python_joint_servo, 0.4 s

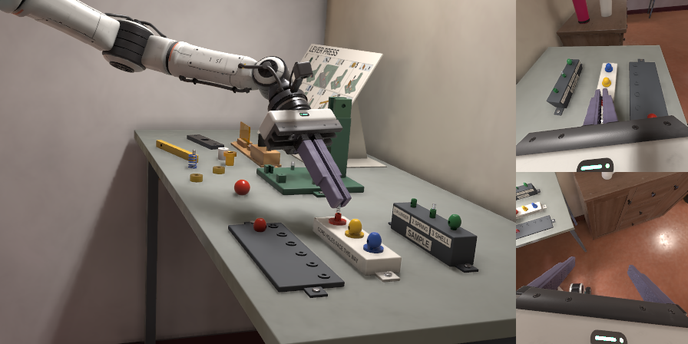R joints 57 124 -19 143 -61 79 44, 285 -359 319, 43 -3 -90, -16 -99 -4, 128. L joints 58 42 -65 71 -78 44 -48, 649 156 64, 43 -65 -63, -83 -55 0, 5. Torso joints 341. Base. Camera 530 -786 325, -1 97 -24, 100 2 6
right.servo_j([0.997, 2.159, -0.332, 2.488, -1.067, 1.371, 0.764])
right.gripper.move(0.128)
left.servo_j([1.004, 0.727, -1.127, 1.242, -1.355, 0.764, -0.840])
left.gripper.move(0.005)
torso.move(0.341)
base.move(0.000, 0.000, 0.000)

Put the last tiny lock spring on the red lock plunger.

left.servo_j([1.007, 0.715, -1.131, 1.225, -1.356, 0.774, -0.850])
left.gripper.move(0.006)
